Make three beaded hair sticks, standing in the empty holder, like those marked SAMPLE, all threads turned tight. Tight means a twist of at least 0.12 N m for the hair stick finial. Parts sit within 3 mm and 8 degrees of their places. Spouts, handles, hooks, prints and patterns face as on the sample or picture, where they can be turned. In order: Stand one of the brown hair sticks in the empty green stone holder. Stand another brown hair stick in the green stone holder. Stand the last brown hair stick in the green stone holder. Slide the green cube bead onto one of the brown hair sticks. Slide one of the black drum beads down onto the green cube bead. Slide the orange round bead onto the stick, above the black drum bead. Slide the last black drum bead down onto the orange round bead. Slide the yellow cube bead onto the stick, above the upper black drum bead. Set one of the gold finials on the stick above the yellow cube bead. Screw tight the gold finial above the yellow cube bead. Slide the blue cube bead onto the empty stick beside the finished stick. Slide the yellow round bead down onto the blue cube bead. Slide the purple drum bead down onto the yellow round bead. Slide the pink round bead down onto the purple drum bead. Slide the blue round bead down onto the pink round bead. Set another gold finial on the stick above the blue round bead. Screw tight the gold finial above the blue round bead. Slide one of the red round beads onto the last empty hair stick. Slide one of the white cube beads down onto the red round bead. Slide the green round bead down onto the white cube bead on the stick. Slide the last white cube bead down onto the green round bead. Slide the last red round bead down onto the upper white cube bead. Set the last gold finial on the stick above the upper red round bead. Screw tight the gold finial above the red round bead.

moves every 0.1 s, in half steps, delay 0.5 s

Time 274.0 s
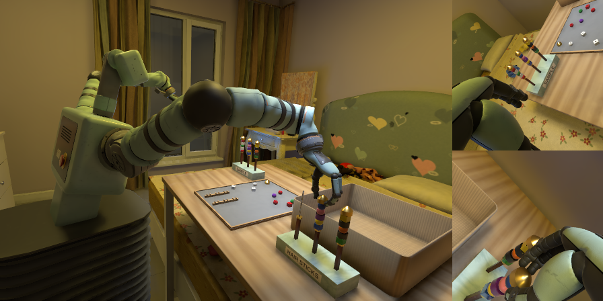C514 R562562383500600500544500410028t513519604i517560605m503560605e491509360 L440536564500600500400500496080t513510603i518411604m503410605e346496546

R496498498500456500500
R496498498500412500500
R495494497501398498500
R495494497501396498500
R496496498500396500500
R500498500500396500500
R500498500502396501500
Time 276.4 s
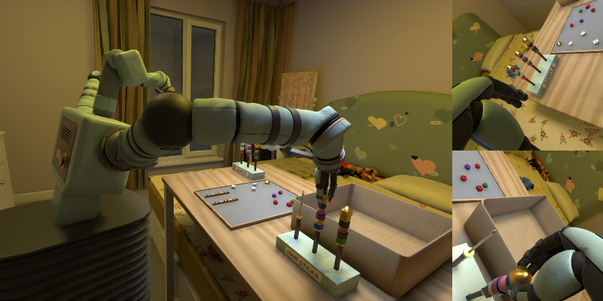C514 R562562383500600500566500575020t513524604i518557605m503556605e478514345 L440536564500600500400500496080t513510603i518411604m503410605e346496546

R501498498501606498500
R499496497501606498500t502510497
R497496496501606498500
R497496496501598498500t502508498i500495499m500498499
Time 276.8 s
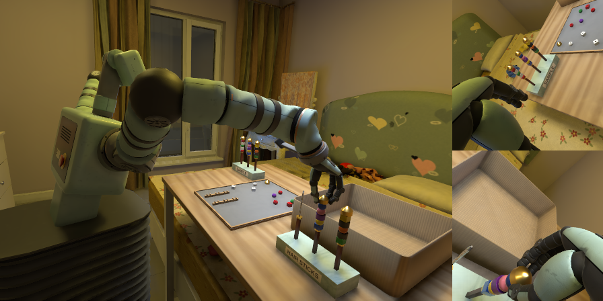C514 R562562383500600499599500514019t512524604i518556605m503556605e473504349 L440535564500600500400500496080t513510603i518411604m503410605e346496546

R497496496500560500500t501503500i500498500m500499500
R497496496500520500500t500499500i500501500m500501500
R495496497t500499500i500501500m500501500
Rt500498500i500502500m500502500
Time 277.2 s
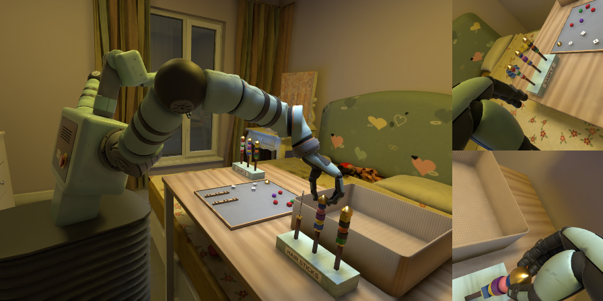C514 R562562384500600500580500439019t512524604i518555605m503555605e481501357 L440536564500600500400500496080t513510603i518411604m503410605e346496546

Rt500498500i500503500m500503500
Rt500495500i500504500m500504500
Rt501496500
hold
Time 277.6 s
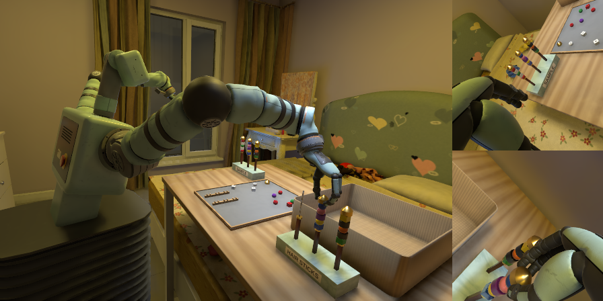C514 R562562383500600500543500410020t512523605i518556606m503556605e491507361 L441536564500600500400500496080t513510603i518411604m503410605e346496546

hold
hold
hold
R496496498500456500500
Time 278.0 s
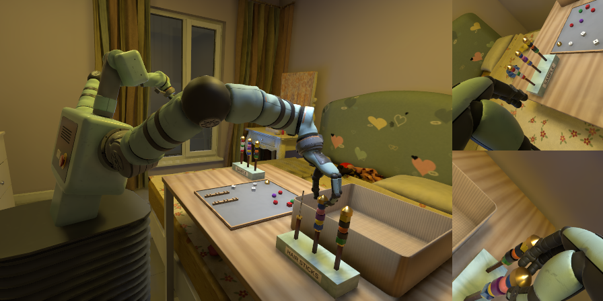C514 R562562383500600500544500410026t512520605i518559606m503559605e491507361 L440536564500600500400500496080t513510603i518411604m503410605e346496546

R496498498500412500500
R495494497500396500500
R495494497500396500500
R496496498502396501500
R498498499502394501500
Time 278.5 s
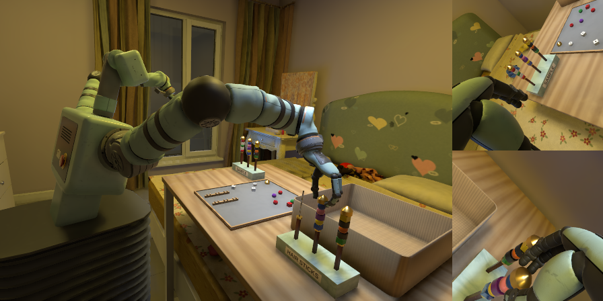C514 R562562383500600500544500410031t513518605i518561606m503561605e491507361 L440535564500600500400500496080t513510603i518411604m503410605e346496546

R500498500500394500500
R500496500500396500500
R498496499500394500500
R497496501500400500500t500504500i500496500m500497500
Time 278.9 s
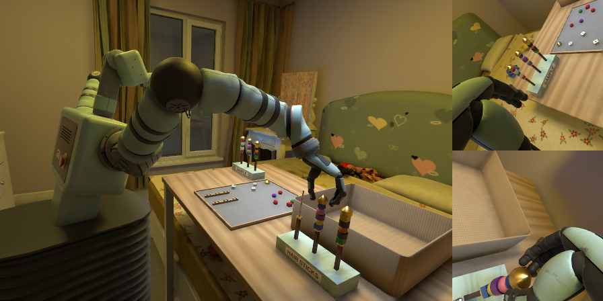C514 R561561383500600499593500462031t513518605i518561606m503561605e477500354 L440535564500600500400500496080t513510603i518411604m503410605e346496546

R498494504501438498500t500506500i500494500m500495500
R496494503501478498500t500506500i500494500
Rt500505500i500494500m500495500
Rt500501500i500498500m501500500
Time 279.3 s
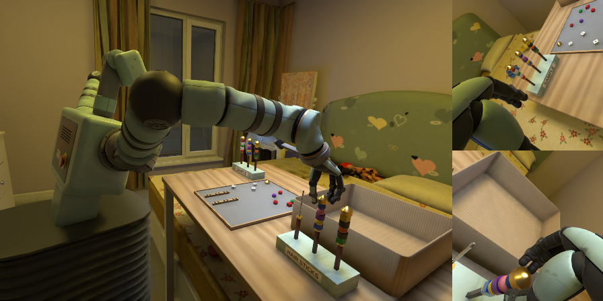C514 R562562383499600500592501540031t513518605i518561606m503561605e473508346 L440536564500600500400500496080t513510603i518411604m503410605e346496546

R498496499t500504499i499496499m500499500
Rt501509497i499494498m500499499
Rt501511497i499493498m500497499
R497496501500508500500i500493498
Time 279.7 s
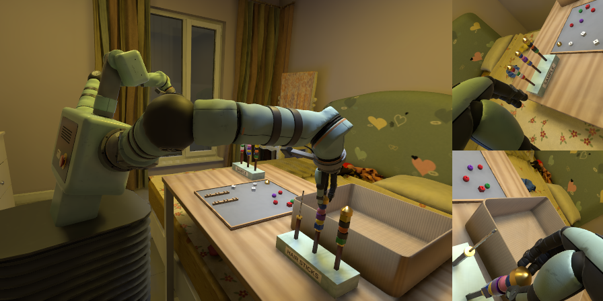C514 R562562383500600500563500578022t513522605i518556606m503557605e478515345 L441536564500600500400500496080t513510603i518411604m503410605e346496546

R496496500500546500500t501511497i500492497m500496499
R496496498498584499500e471464502
R498496499498600499500
R499496502501604498500
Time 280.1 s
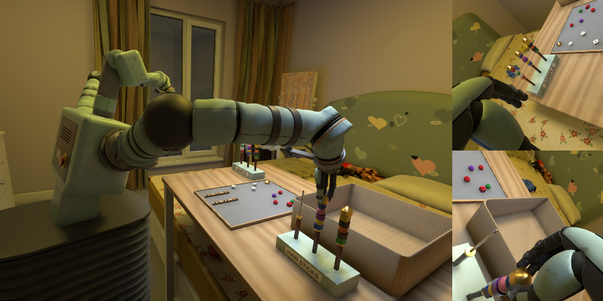C514 R562562383500600500563500578020t512523605i518555606m503555605e478515345 L440535564500600500400500496080t513510603i518411604m503410605e346496546

R498496504501606498500
R499496502501606498500e529470541
R499496497501606498500
R497496496501606498500
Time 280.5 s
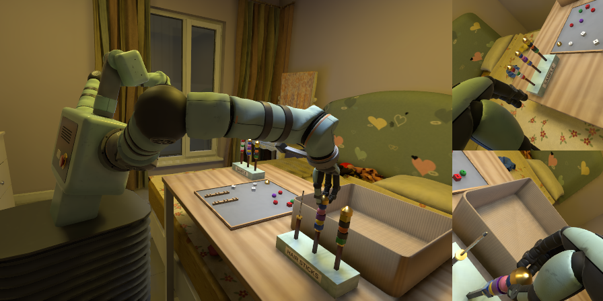C514 R562562383500600499585501552018t512524604i518554605m503555605e474511345 L440535564500600500400500496080t513510603i518411604m503410605e346496546

R497496496501606498500
R498496499499598497500t502508498i500494499m500497499
R496496498498560499500t501503500i500498500m500499500
R495496496500520500500t500499500i500501500m500501500
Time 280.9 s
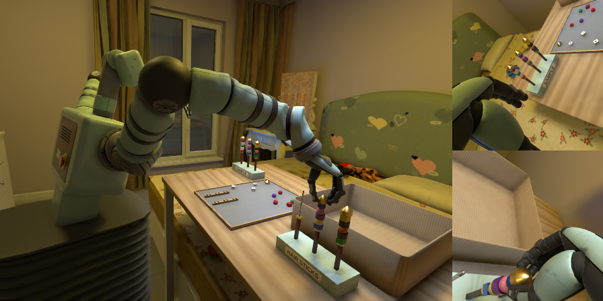C514 R562562384499600499597500476018t512524604i518554605m503555605e476500353 L440536564500600500400500496080t513510603i518411604m503410605e346496546

Rt500499500
Rt500498500i500502500m500502500
Rt500498500i500502500m500503500
Rt500496500i500504500m500504500
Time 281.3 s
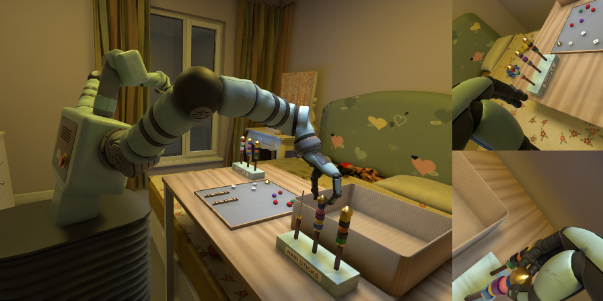C514 R562562384500600500552500415018t512524604i518555605m503555605e489504361 L440536564500600500400500496080t513510603i518411604m503410605e346496546

Rt500497500m500504500
Rt501498500
hold
R496496498i499501500
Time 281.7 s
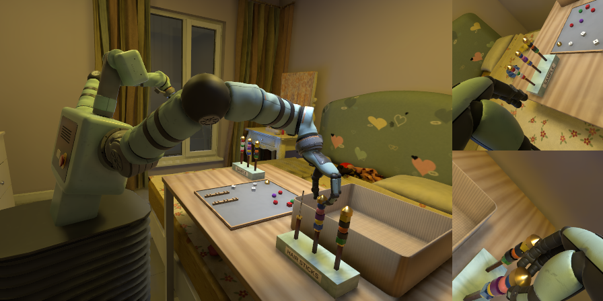C514 R562562383500600500544500410022t512521604i518556605m503556605e490506362 L440535564500600500400500496080t513510603i518411604m503410605e346496546

hold
Rm501500500
hold
hold
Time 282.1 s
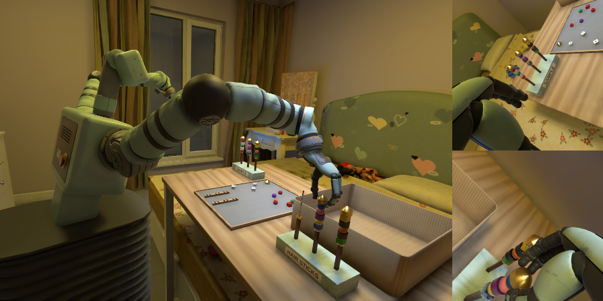C514 R562562383500600500544500410029t512518604i518560605m503561605e490506362 L440536564500600500400500496080t513510603i518411604m503410605e346496546

R496496498500456500500
R496496498500412500500
R495494497503398499500
R495494497502396501500
R498496499500394500500
R500498500500394500500
R500498500502396501500
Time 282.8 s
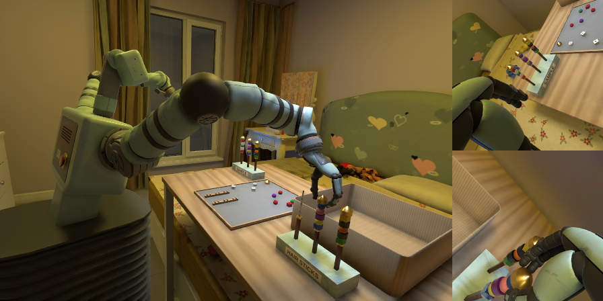C514 R562562384500600500556500417030t512518604i517561605m504561605e488504360 L441536564500600500400500496080t513510603i518411604m503410605e346496546

R498496499502396501500
R498496499501394498500
R497496501501400498500t500503500i500497500m500497500
R498494504501438498500t500505500i500495500m500495500
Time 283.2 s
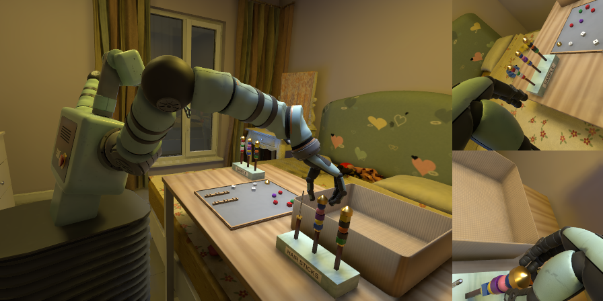C514 R561562383500600500598500482030t512518604i517561605m504561605e475500352 L440535564500600500400500496080t513510603i518411604m503410605e346496546

R498494504499478497500t500505500i500495500m500495500
R495494502498496499500t500505500i500495500m500495500
Rt500499500i500497500m500498500
Rt500504499i500497499m500499499
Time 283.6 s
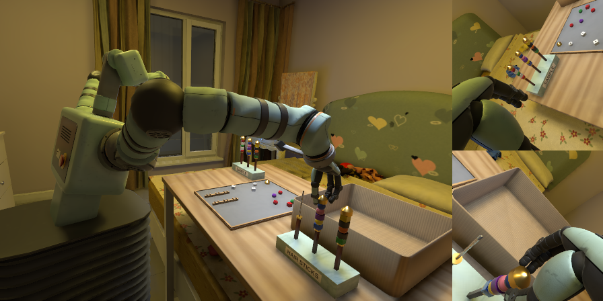C514 R561562383500600500582500557030t512518604i517561605m504561605e475511345 L440535564500600500400500496080t513510603i518411604m503410605e346496546

Rt501509498i500495499m500499499
Rt501511497i500495498m500498499
R498496499500508500500t501511497i500494498m500497499
R498498499500546500500i500493498m500496499e484488497
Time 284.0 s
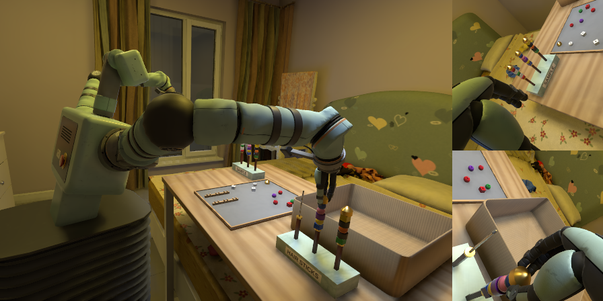C514 R562562384500600500563500578021t513522605i517556606m504556605e478515345 L440536564500600500400500496080t513510603i518411604m503410605e346496546

R498496499500584500500i500492498
R496496498500600500500
R497496501500604500500
R499496502501606498500e512450541
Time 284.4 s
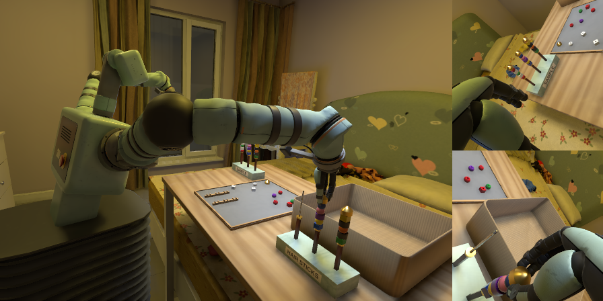C514 R561562383500600500563500578019t513523604i518556606m504555605e478515345 L440535564500600500400500496080t513510603i518411604m503410605e346496546

R500496500501606498500
R499496497501606498500
R499496497499606497500
R498496499498606499500
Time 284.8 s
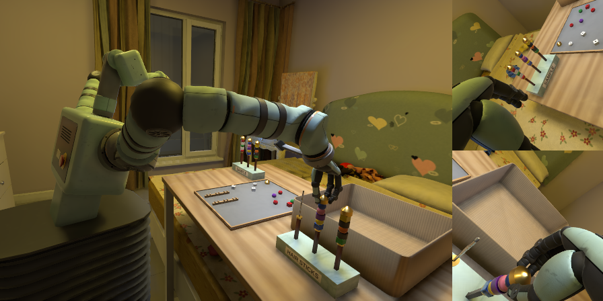C514 R562562383499600500594501535019t512524604i518555605m504555605e473507347 L440535564500600500400500496080t513510603i518411604m503410605e346496546

R496496498500598500500t502508498i499494499m500497499
R497496496501562498500t501503500i500498500m500499500
Rt500499500i500501500m500501500e519522502
Rt500499500i500501500m500502500
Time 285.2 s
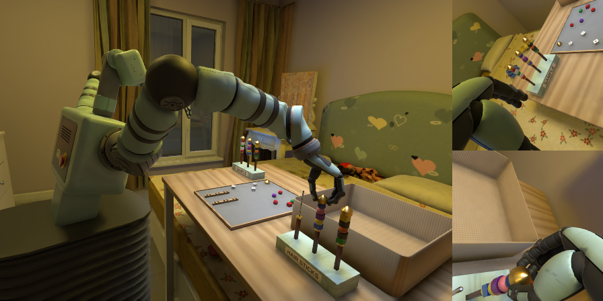C514 R562562384500600500590500457019t512524604i518555605m504555605e478499356 L440536564500600500400500496080t513510603i518411604m503410605e346496546

R495496497500500500500t500499500i500502500m500502500
Rt500498500i500503500m500503500
Rt500496500i500504500m500504500
Rt500497500m500504500
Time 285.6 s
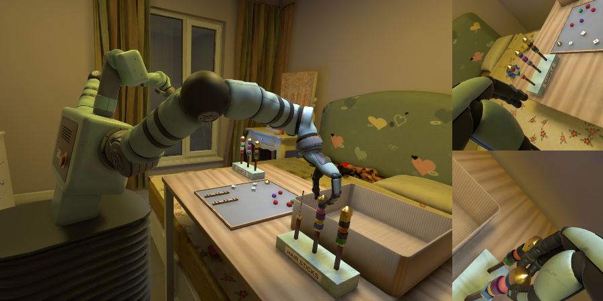C514 R562562384500600500544500410019t512523604i518555606m504555605e490505362 L441536564500600500400500496080t513510603i518411604m503410605e346496546

Rt501498500
Rt501499500
hold
Ri499500500
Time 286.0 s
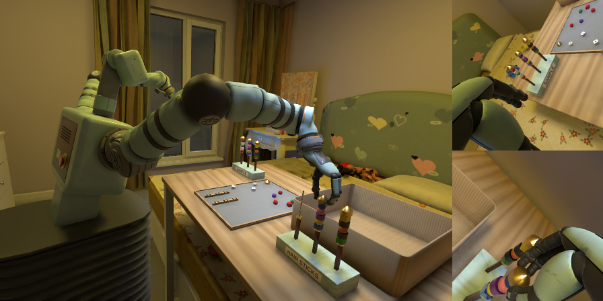C514 R562561383500600500543500410024t512521604i518558606m504557605e490506362 L440535564500600500400500496080t513510603i518411604m503410605e346496546

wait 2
R496498498500454500500
R496498498502406501500
R495494497502392501500
R495494497500390500500
R498496499500390500500
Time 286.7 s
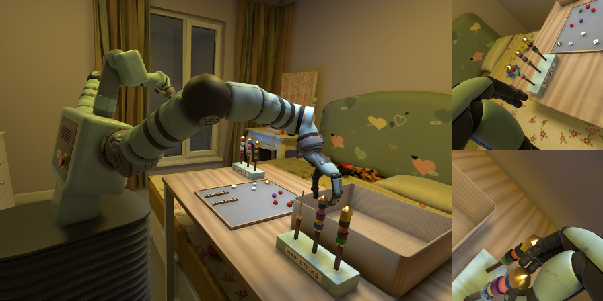C514 R562562383500600500543500410030t512518604i518561606m504561605e490506362 L440535564500600500400500496080t513510603i518411604m503410605e346496546

R500498500502390501500
R501498498503390499500
R499498497501390498500
R497496501500390500500
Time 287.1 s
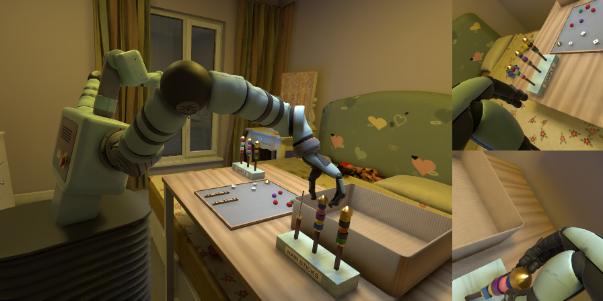C514 R562562384499600500584501446030t513518604i517561606m504561605e480500356 L440535564500600500400500496080t513510603i518411604m503410605e346496546

R496494503501396498500t500503500i500496500m500497500
R498494504501434498500t500505500i500494500m500495500
R499494502501476498500i500493500m500495500
Rt500504500i500495500m500495500
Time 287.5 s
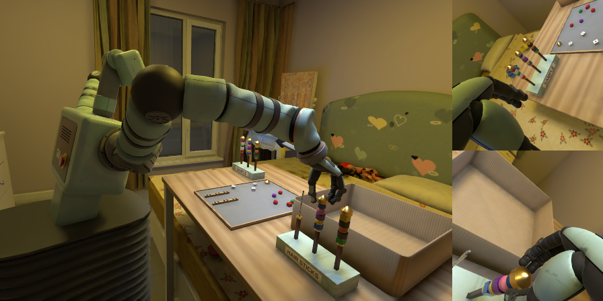C514 R562562383499600500596501527030t513518604i517561606m504561605e473506347 L440536564500600500400500496080t513510603i518411604m503410605e346496546

Rt500501500i500498499m500499500
R496496500t501506498i500495498m500499499
Rt501511497i500492498m500498499
Rt501513496i500491497m500497498
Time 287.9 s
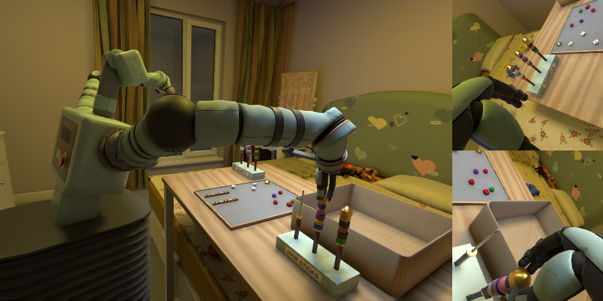C514 R562562383500600501557500582025t513520604i517558606m504559605e480516346 L441535564500600500400500496080t513510603i518411604m503410605e346496546

R497496501498508499500m500497499
R496496498497548501500t501513497i499490497m500496499
R496496498499588502500e464466496
R496496500500606500500t502514496i499490497
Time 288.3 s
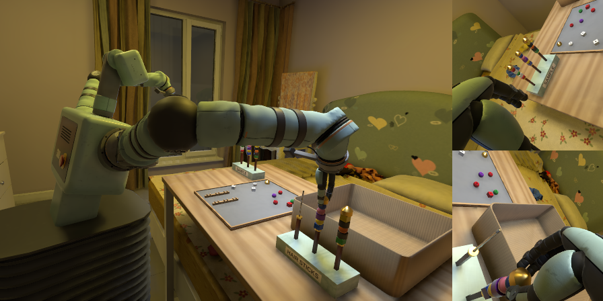C514 R562562383500600501556499583021t513522605i518555605m504555605e480516346 L440535564500600500400500496080t513510603i518411604m503410605e346496546

R497496501501610498500
R499496502499608497500t503514496e505446540
R499496502500608500500
R498496499501610498500
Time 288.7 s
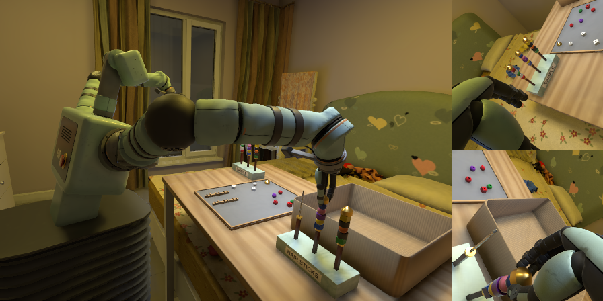C514 R562562383500600500568501573018t512523604i518554605m503555605e477514345 L441536564500600500400500496080t513510603i518411604m503410605e346496546

R497496496499612497500
R497496496499612497500
R498496499501604498500t502511497i499492498
R497496496500562500500t501504499i500498499m500499499e548538516
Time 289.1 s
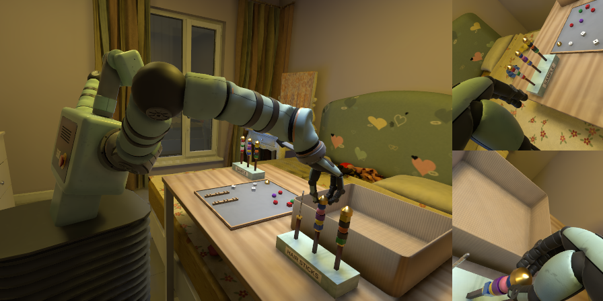C514 R562562384499600500600501501018t512523604i518554605m503555605e473502351 L440535564500600500400500496080t513510603i518411604m503410605e346496546

R495496496500522500500t500499500i500501500m500501500
Rt501499500i500502500m500501500
Rt501498500i500503500m500502500
Rt501498500i500503500m500503500
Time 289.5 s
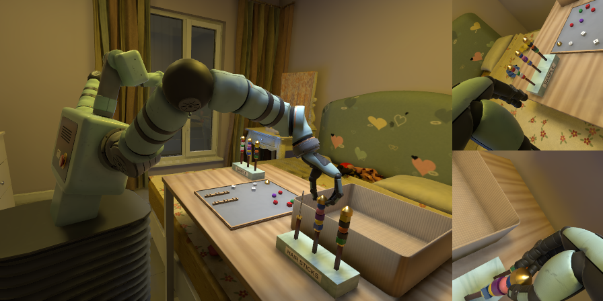C514 R562562384500600500567500426018t512523604i518553605m503555605e484501360 L440536564500600500400500496080t513510603i518411604m503410605e346496546

Rt501496500i500506500m500504500
Rt501497500
Rm500502500
hold
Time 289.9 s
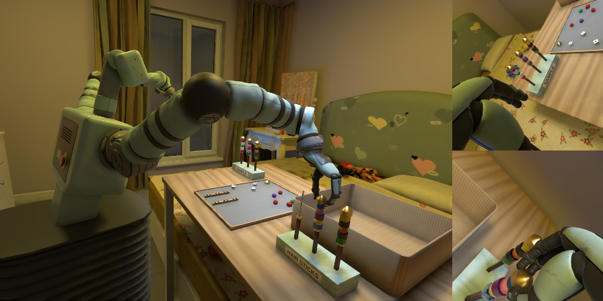C514 R562562384500600500543500410021t511521604i518554605m503556605e490505362 L440535564500600500400500496080t513510603i518411604m503410605e346496546

hold
hold
R496496498500460500500
R496498498500418500500
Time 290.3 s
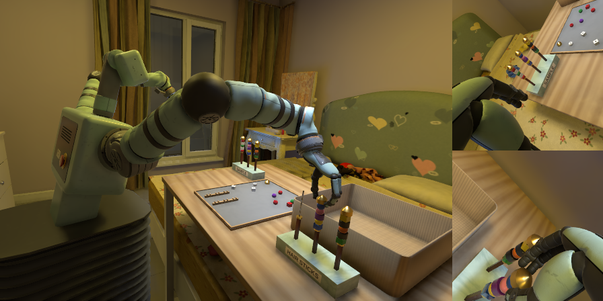C514 R562562384500600500544500410029t512518604i518560605m503560605e490505362 L440536564500600500400500496080t513510603i518411604m503410605e346496546

R493496497501406498500
R493496497500406500500
R496496498500406500500
R498498499500406500500
R498498499500406500500
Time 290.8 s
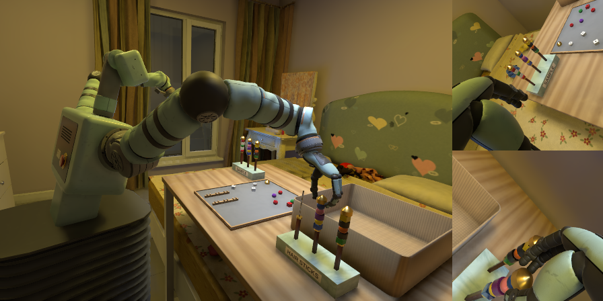C514 R562562384500600500554500416031t513518604i518561605m503561605e488504361 L441536564500600500400500496080t513510603i518411604m503410605e346496546

R498498499500406500500
R498498499500404500500
R497496501500410500500
R497496501501444498500
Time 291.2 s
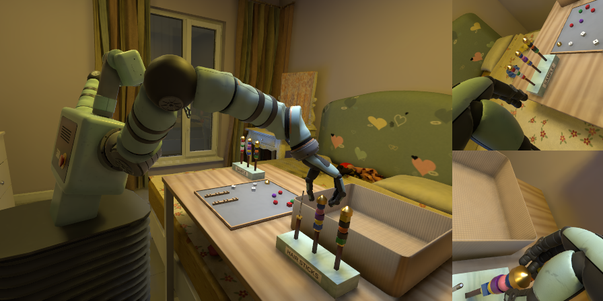C514 R561562383500600500596500473031t513518604i518561605m503561605e475500353 L440535564500600500400500496080t513510603i518411604m503410605e346496546

R497496501500480500500
hold
hold
hold
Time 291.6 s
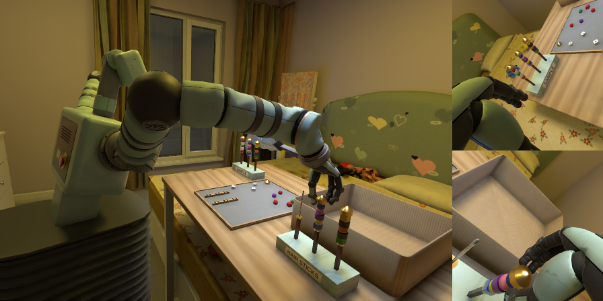C514 R561562383500600500590500543031t513518604i518561605m503561605e473509346 L440535564500600500400500496080t513510603i518411604m503410605e346496546

R498496499500502500500t500503500i500497500m500497500
Rt500508500i500492500m500492500
R496496500t500502500i500497500m500499500
R496496500t501510498i499494499m500497499
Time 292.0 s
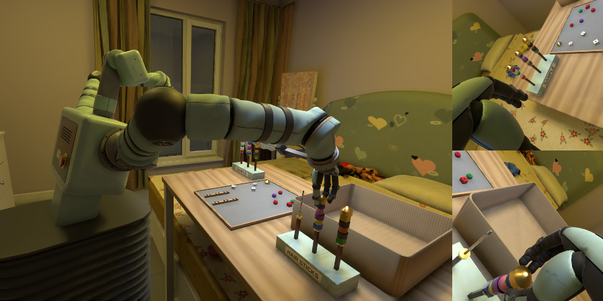C514 R561562383500600500577500564031t513518604i518561605m503561605e475513345 L440536564500600500400500496080t513510603i518411604m503410605e346496546

Rt500499500i499500500m500496500
hold
Rt500500501i500498500m500501500
Rt501512497i500492498m500499499
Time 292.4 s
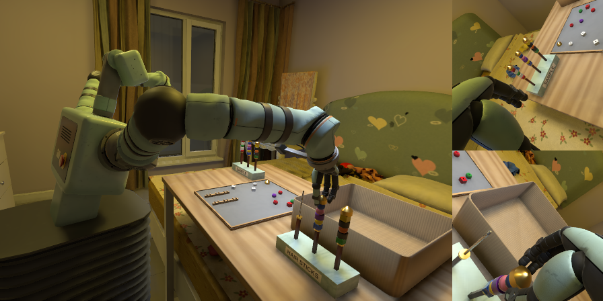C514 R561562383500600500577500564025t513520604i518558605m503558605e475512345 L440535564500600500400500496080t513510603i518411604m503410605e346496546

Rt502520494i500488496m500497498
Rt501515495i500491497
R497496501500504500500t502515495i500490497m500496498
R497496501498526499500t502515495i500489496m501495498
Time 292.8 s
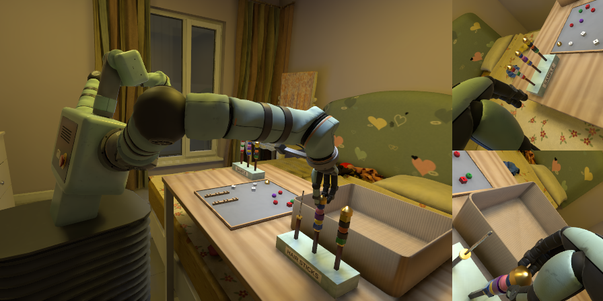C514 R561562383500600500577500564022t513521604i517557605m503554605e475512345 L440535564500600500400500496080t513510603i518411604m503410605e346496546

R500496500498550499500e490476506
R499496502501560498500t502516494i499488496
R499496502501560498500t503519493i499487496m500494498
R499496502500560500500t504517495i499489497m500495498
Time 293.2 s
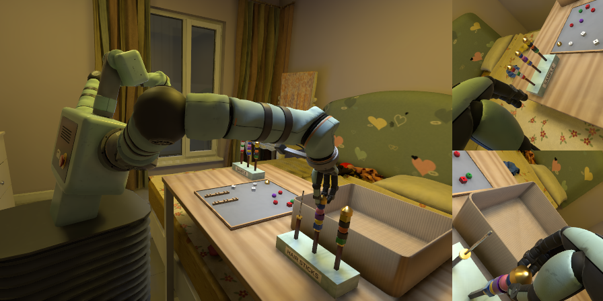C514 R561562383500600500577500564018t513524604i518556605m503555605e475512345 L440536564500600500400500496080t513510603i518411604m503410605e346496546

R499496502500562500500t505515495i499490497
R497496501501562498500
R498496499501562498500
R499496497501560498500e525498521
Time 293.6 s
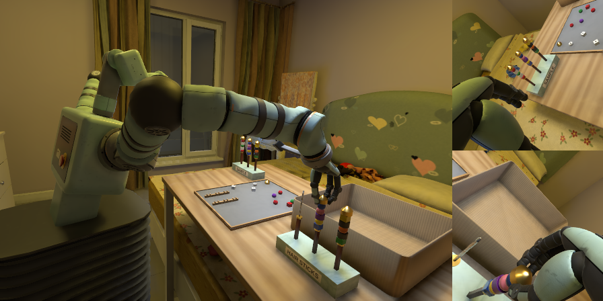C514 R561562383500600500593500536018t511524604i519555605m504555605e473507346 L440535564500600500400500496080t513510603i518411604m503410605e346496546

R498496499500558500500
R498496499500558500500t506515495i498490497
R498496499501558498500t507518494i498488496m500494498
R496496498501558498500t508520493i498487496m500493498
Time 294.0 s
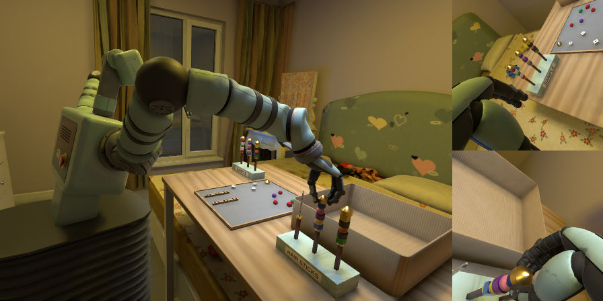C514 R561562384500600499600500491018t511525604i519555605m504555605e474500352 L440536564500600500400500496080t513510603i518411604m503410605e346496546

R496496498500558500500t508523491i499485495m500492497
R496496498500558500500
R497496496501552498500
R497496496501532498500t509522491
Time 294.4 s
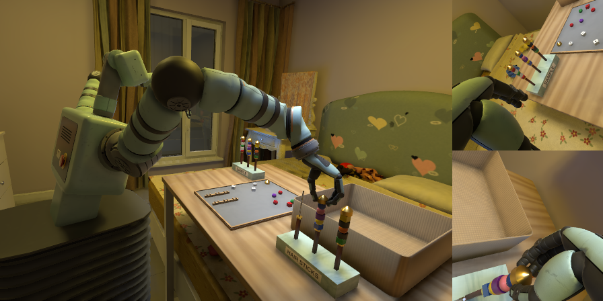C514 R562562384500600499586500449018t510525603i519555605m504555605e479500357 L440536564500600500400500496080t513510603i518411604m503410605e346496546

R495496496500512500500
hold
hold
Rt507517494i498489496m500495498
